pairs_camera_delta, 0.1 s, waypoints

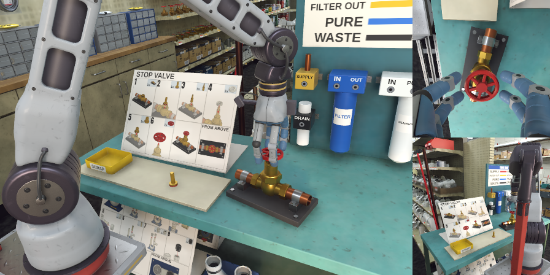R 157 35 755, 7 90 44, 44 -42 79, 61, tips 18 -39 147, 18 38 147, -18 38 147, -18 -38 147. Camera 514, -7 -90 -43

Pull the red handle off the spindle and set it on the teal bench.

position x=+0 y=+1 z=+1 rotation rx=+0.0 ry=+0.0 rz=-0.1 thumb thumb_x=+0 thumb_y=+1 thumb_z=+0 index index_x=+0 index_y=-1 index_z=+0 middle middle_x=+0 middle_y=+1 middle_z=+0 ring ring_x=+0 ring_y=+1 ring_z=+0
